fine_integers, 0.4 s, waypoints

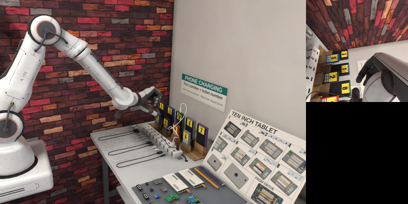R 760 104 202, 77 -13 -62, 43 83 36, 6, tips 25 47 155, 25 87 157, 9 62 105, -14 57 94, -30 56 85. Base. Camera 134 -944 662, 46 83 -32, 88 -48 3
76038,10432,20227,7138,21305,1731,595,2476,4696,15520,2514,8690,15689,871,6151,10537,-1408,5734,9401,-3020,5561,8463,0,0,0

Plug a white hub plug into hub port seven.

71343,9661,17222,12667,20830,3025,566,2478,4705,15520,2502,8648,15675,866,6228,10580,-1414,5744,9376,-3039,5569,8466,-1,-2,0
